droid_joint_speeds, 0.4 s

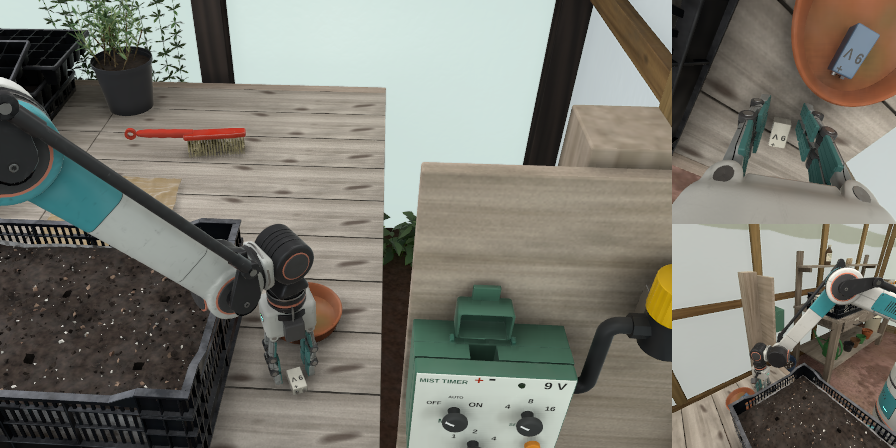R joints -1 70 145 0 90 106, 746 18 22, 0 0 -100, 97 -26 0, 46. Torso joints 87. Camera 385 -657 928, 44 65 -62, 83 -56 -1

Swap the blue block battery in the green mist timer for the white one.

[0.00, 0.00, 0.00, 0.00, 0.00, 0.00, 0.95, 0.000]
